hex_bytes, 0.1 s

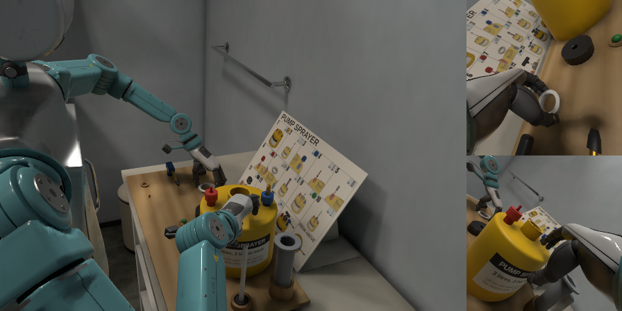R 46 529 669, 26 85 46, 41 -52 75, 70, tips 15 4 124, 23 89 126, 7 89 125. L -54 668 1043, 0 100 0, -93 0 38, 52, tips 15 -12 124, 24 -79 126, 7 -79 125. Base. Camera 696, 2 47 88, 100 -5 0

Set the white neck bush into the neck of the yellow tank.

8008008008008008004628008008008008008008008008008007FF7E68008008009E9800800800800800800800800800800800800
